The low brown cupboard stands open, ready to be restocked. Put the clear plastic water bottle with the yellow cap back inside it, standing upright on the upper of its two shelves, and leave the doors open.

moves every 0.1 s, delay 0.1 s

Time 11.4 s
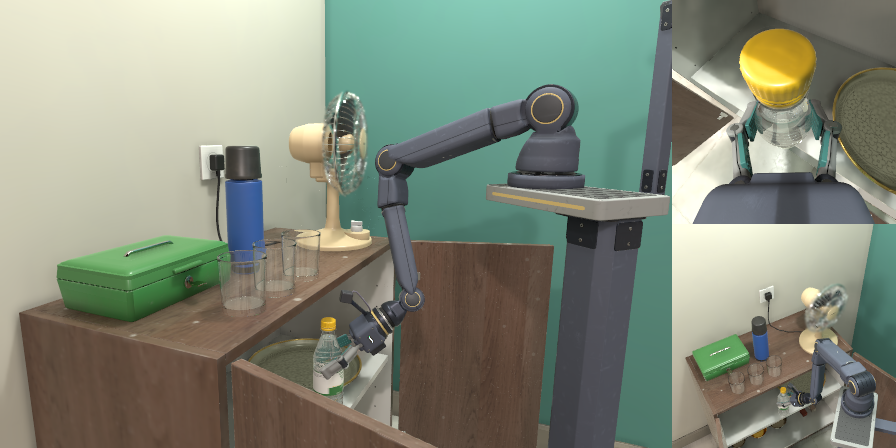C510 R492620477419557487484500599061e533516508

R471513504500505500500
R477510503500504500500
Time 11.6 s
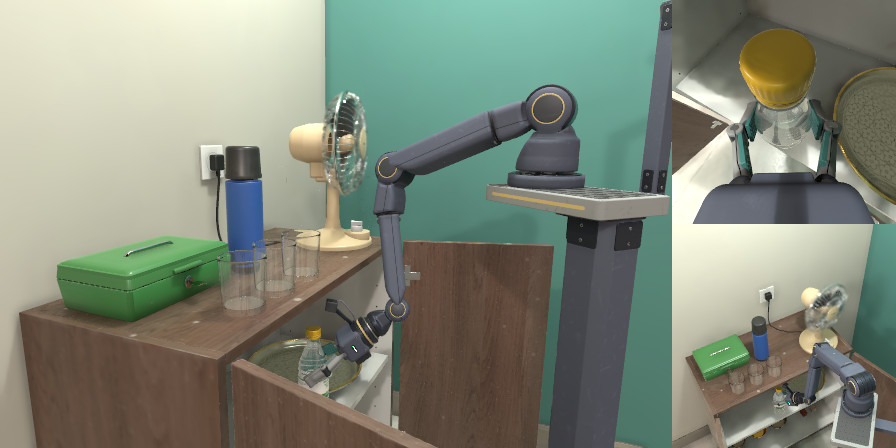C510 R485625478418557491489500599061e533520504

R484508502500503500500
R489507501500502500500
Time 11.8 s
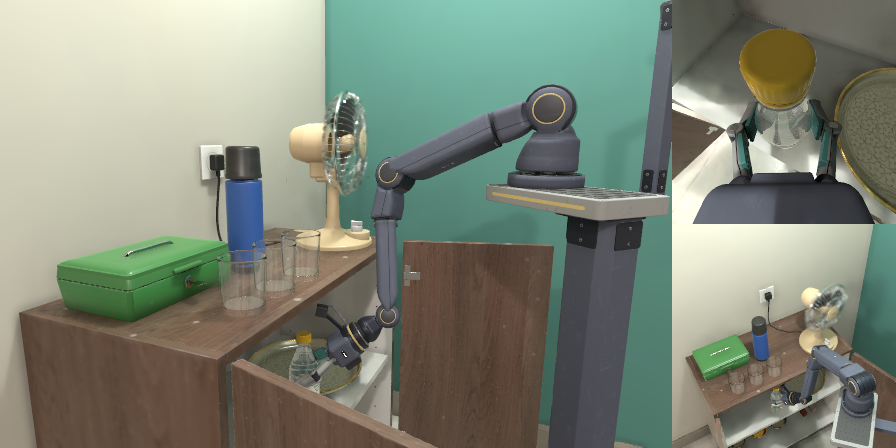C510 R481627478418557493492500600061e533522502

R494506501
R498505501
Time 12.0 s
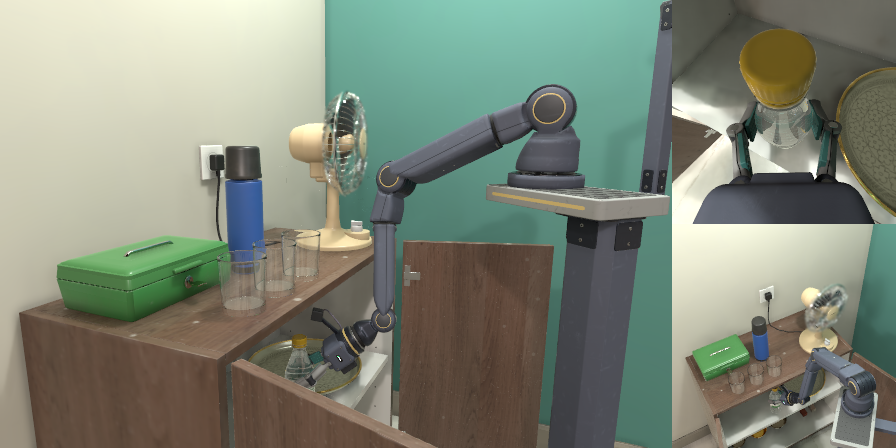C510 R479629479418557494493500600061e533524501

hold
hold
